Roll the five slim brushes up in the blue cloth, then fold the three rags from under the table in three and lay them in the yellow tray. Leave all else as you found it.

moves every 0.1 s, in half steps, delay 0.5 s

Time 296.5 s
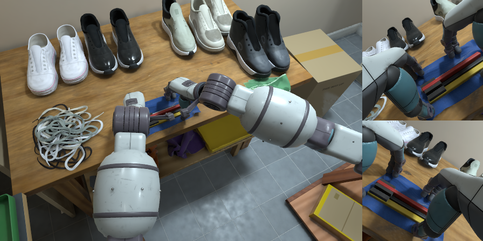C556 R500671383485598509450485585073t521512653i530605655m506605654e626630307 L469672370503599516531515406079t522492653i530392655m506392654e476638222

Rm500501500
R501508502499500498500t501497500
R501508502497500497500
R499508502495500497500
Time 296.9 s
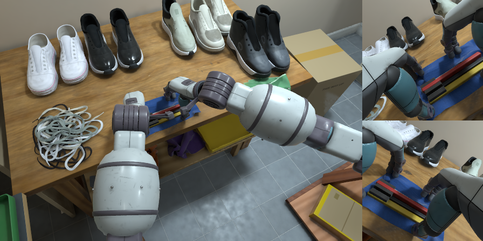C556 R500671384485599507450487585073t521512654i530605655m506605654e625629308 L468672370504599515531513406080t521492653i530392655m506392654e476638223

L500508500498500499500
R501508502m500502501
Rt500501500
Rt499502500
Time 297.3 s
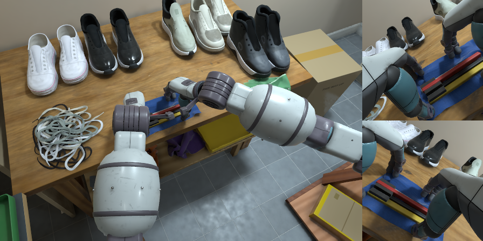C556 R500671384486599507449487585074t522510653i530605655m506605654e625629308 L468672370503599516531514406080t521493653i530392655m506392654e476638223

Rt499499500i500503500m500505501 L499508502t500502500i500498500m499497501
R499508504t499495500i500506500m500509501 L497508505t500506500i500494500m499492501
R498510507495500497500t500490500i500509500m500514501 L498510507495500497500t500510500i500489500m499487501
R496510507t500485499i500511500m500517500 L496510507t500511500i500489500m500483500
R494510508t500485499i500511500m500519500 L496512507493500498500t500513499i500488499m500481499
